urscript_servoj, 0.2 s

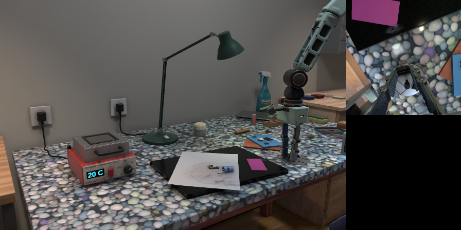R joints -28 19 19 137 -14 26 -20, 252 233 783, -1 0 -100, 98 -19 -1, 35. Torso joints 262. Base. Camera -431 1159 1176, 83 -51 -22, -52 -85 0
servoj([-0.4912, 0.3386, 0.3397, 2.3910, -0.2459, 0.4465, -0.3420])
rq_move(190)
set_torso([0.262])
set_base([0.000, 0.000, 0.0000])

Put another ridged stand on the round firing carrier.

servoj([-0.5005, 0.3533, 0.3296, 2.3909, -0.2579, 0.4316, -0.3310])
rq_move(197)
set_base([0.000, 0.000, 0.0001])
